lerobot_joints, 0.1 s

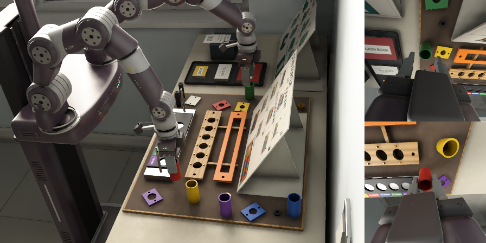R joints -1 18 41 98 -1 22 -7, 402 -186 99, 0 -1 -100, 15 -99 1, 35. L joints 13 55 12 62 0 50 -19, 569 303 105, 0 0 -100, -12 -99 0, 54. Torso joints 735. Base. Camera 804 -1191 1071, -26 75 -60, 96 24 -12
{"right_j1.pos": -0.7, "right_j2.pos": 18.3, "right_j3.pos": 40.9, "right_j4.pos": 98.5, "right_j5.pos": -0.8, "right_j6.pos": 22.1, "right_j7.pos": -7.3, "right_grip.pos": 37, "left_j1.pos": 12.7, "left_j2.pos": 55.5, "left_j3.pos": 12.1, "left_j4.pos": 62.3, "left_j5.pos": 0.0, "left_j6.pos": 50.2, "left_j7.pos": -19.4, "left_grip.pos": 57, "t1.pos": 734.9, "forward.pos": 0.0, "left.pos": 0.0, "turn_left.pos": 0.0}

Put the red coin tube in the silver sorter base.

{"right_j1.pos": -8.8, "right_j2.pos": 16.3, "right_j3.pos": 41.0, "right_j4.pos": 100.5, "right_j5.pos": 0.1, "right_j6.pos": 22.3, "right_j7.pos": -1.6, "right_grip.pos": 32, "left_j1.pos": 12.7, "left_j2.pos": 55.5, "left_j3.pos": 12.1, "left_j4.pos": 62.3, "left_j5.pos": 0.0, "left_j6.pos": 50.2, "left_j7.pos": -19.4, "left_grip.pos": 57, "t1.pos": 734.8, "forward.pos": -0.1, "left.pos": 0.0, "turn_left.pos": 0.0}
